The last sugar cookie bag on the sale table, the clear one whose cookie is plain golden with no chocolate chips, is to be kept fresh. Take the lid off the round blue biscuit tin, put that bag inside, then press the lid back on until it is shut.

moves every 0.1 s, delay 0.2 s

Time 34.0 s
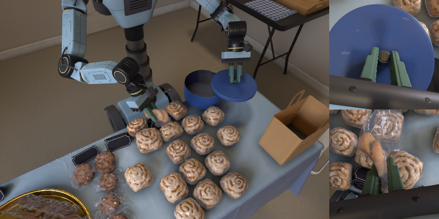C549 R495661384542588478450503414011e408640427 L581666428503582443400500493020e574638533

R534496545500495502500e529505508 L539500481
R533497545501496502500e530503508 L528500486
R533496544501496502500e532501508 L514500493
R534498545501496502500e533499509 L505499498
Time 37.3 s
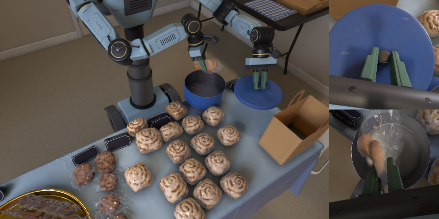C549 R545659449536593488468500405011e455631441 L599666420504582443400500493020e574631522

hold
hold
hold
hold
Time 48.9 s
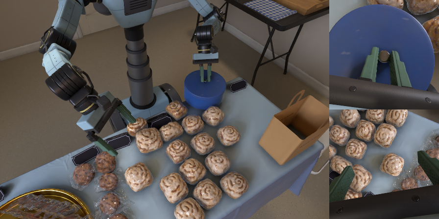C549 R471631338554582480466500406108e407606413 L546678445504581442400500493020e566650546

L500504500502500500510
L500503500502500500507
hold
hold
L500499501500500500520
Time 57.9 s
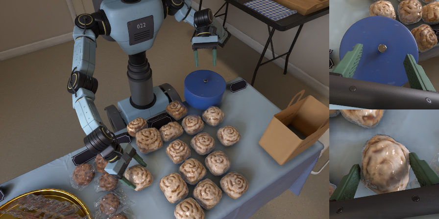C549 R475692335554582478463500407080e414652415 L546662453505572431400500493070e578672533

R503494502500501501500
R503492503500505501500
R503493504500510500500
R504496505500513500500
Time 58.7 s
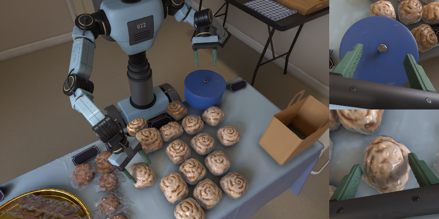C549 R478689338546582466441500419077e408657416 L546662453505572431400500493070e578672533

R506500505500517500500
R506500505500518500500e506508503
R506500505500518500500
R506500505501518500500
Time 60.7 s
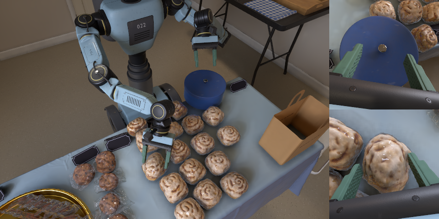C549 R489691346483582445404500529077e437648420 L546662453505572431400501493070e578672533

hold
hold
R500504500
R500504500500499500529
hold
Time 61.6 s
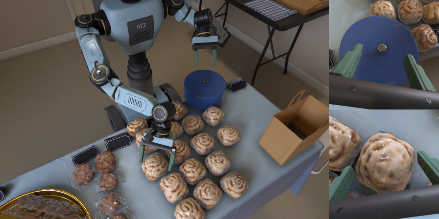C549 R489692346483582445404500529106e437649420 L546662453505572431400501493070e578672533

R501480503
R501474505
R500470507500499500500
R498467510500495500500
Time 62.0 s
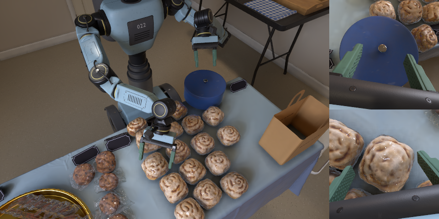C549 R490685347483582445404500529106e436646419 L546662453505572431400501493070e578672533

R495466515500491500500
R493464522500488500500
R492463525500486500500
R493469521501487500500
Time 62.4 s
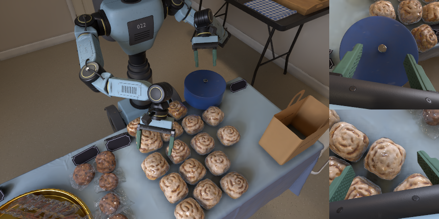C549 R488670354490582443402500517106e426642415 L546662453505572431400500493070e578672533

R495479515501491500500
R498489508
R499496503500499500500
hold
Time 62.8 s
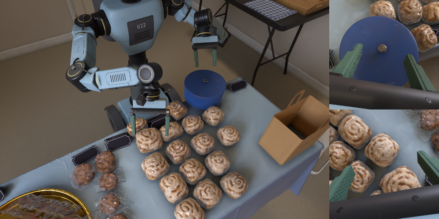C549 R486660361498582443400500504106e418639413 L546662453505572431400500493070e578672533

hold
L500499500
R500496500e501496500 L500496500e500496501
R500489500e501489500 L500489500e500489501
R500481500e501481500 L500481500e501481501
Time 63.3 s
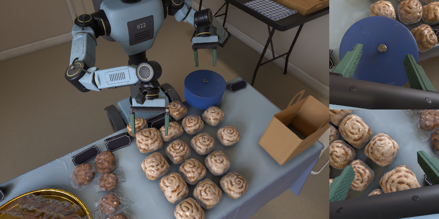C549 R485660361498582443400500504106e418639413 L546661453505572431400501493070e578672533

R500476500e501477500 L500475500e501477499
R500472500e501474500 L500472500e501475497
R500474500e501475500 L500474500e501476498
R500478500e501478500 L500478500e500478500
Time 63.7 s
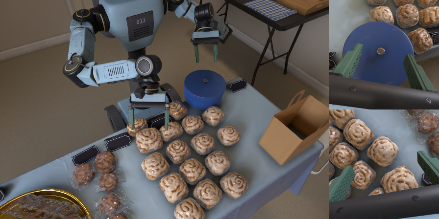C549 R485651361498582443400500504106e418629413 L546652453505572431400500493070e578662532

R500479500e501479500 L500479500e500479501
R500478500e500478500 L500478500e500479501
R500480500e500479500 L500480500e500480502
R500486500e499482500 L500486500e499483505
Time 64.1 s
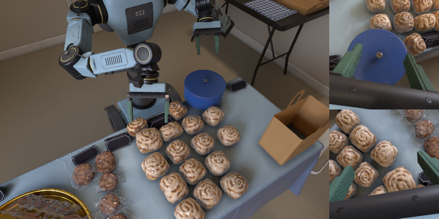C549 R485640361498582443400500504106e418619413 L546642453505572431400500493070e578652532

R500494499 L500493500e500491504
hold
hold
hold
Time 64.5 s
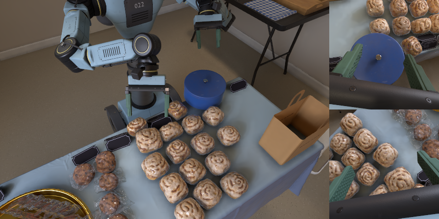C549 R485635361498582442400500504106e418615413 L546637453505572431400501493070e578647534

hold
hold
hold
hold
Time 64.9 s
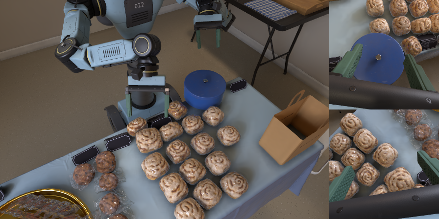C549 R485635361498582443400500504106e418615413 L546637453505572431400500493070e578647533

hold
hold
hold
hold
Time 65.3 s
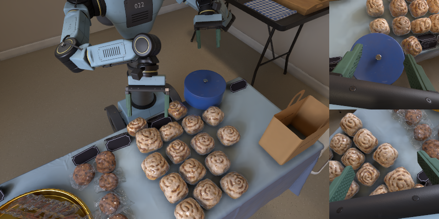C549 R485635361498582442400500504106e418615413 L546637453505572431400500493070e578647533

hold
hold
hold
hold
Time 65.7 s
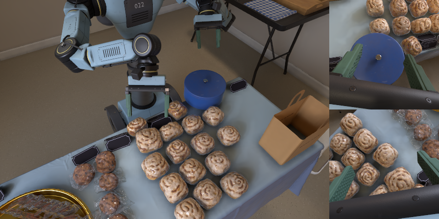C549 R485635361498582442400500504106e418615413 L546637453505572431400500493070e578647533

done
